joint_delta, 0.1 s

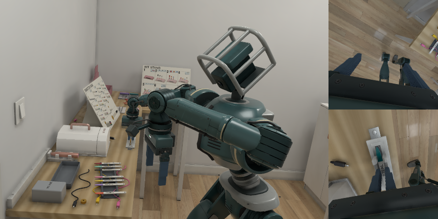R joints 95 105 -108 90 -91 76 -89, 264 -628 32, 0 0 -100, -96 29 0, 11. L joints 125 53 -104 107 -66 98 -127, 410 239 278, 0 0 -100, 0 -100 0, 110. Torso joints 329. Base. Camera 700 1053 712, -33 -90 -28, -94 32 9

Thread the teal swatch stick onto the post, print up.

R495497490497502484500489 B500500500
